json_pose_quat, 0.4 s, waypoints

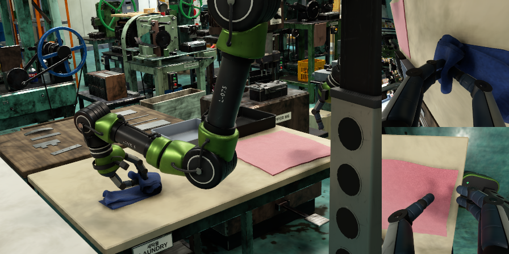R 412 -263 90, 4 2 -100, -95 -32 -5, 41, tips 0 -30 145, 12 28 146, -12 28 147. L 454 374 48, 17 -72 -67, -14 66 -74, 3, tips 0 13 144, 12 -8 149, -12 -8 148. Base. Camera -782 717 581, 88 -37 -29, -40 -91 -7
{"right": {"position": [0.412, -0.263, 0.090], "rotation": [0.021, -0.812, 0.584, -0.012], "gripper": 0.041, "thumb": [0.000, -0.030, 0.145], "index": [0.012, 0.028, 0.146], "middle": [-0.012, 0.028, 0.147]}, "left": {"position": [0.454, 0.374, 0.048], "rotation": [0.049, -0.098, 0.910, -0.401], "gripper": 0.003, "thumb": [0.000, 0.013, 0.144], "index": [0.012, -0.008, 0.149], "middle": [-0.012, -0.008, 0.148]}, "base": [0.000, 0.000, 0.000]}

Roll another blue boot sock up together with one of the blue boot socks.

{"right": {"index": [0.012, 0.029, 0.146], "middle": [-0.012, 0.029, 0.147]}, "left": {"position": [0.456, 0.367, 0.090], "rotation": [0.030, -0.074, 0.988, -0.129], "gripper": 0.064, "thumb": [0.000, 0.043, 0.145], "index": [0.012, -0.041, 0.146], "middle": [-0.012, -0.041, 0.146]}}
